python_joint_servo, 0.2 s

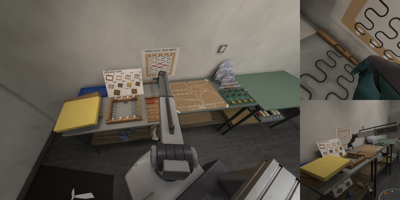R joints 34 80 294 6 -52 -12, 766 -442 864, -13 6 -99, 91 -40 -14, 51, tips 15 0 122, 15 95 121, 6 36 86, -8 32 78, -18 32 70. Torso joints 706. Base. Camera 20 129 1683, 55 -34 -76, -52 -85 0
arm.servo_j([0.587, 1.404, 0.294, 0.107, -0.912, -0.214])
arm.gripper.move(0.051)
arm.move_thumb(0.015, 0.000, 0.122)
arm.move_index(0.015, 0.095, 0.121)
arm.move_middle(0.006, 0.036, 0.086)
arm.move_ring(-0.008, 0.032, 0.078)
arm.move_little(-0.018, 0.032, 0.070)
torso.move(0.706)
base.move(0.000, 0.000, 0.000)

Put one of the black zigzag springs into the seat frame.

arm.servo_j([0.587, 1.396, 0.294, 0.107, -0.903, -0.215])
arm.move_thumb(0.015, 0.000, 0.123)
arm.move_middle(0.006, 0.036, 0.087)
arm.move_ring(-0.008, 0.031, 0.078)
arm.move_little(-0.018, 0.032, 0.071)
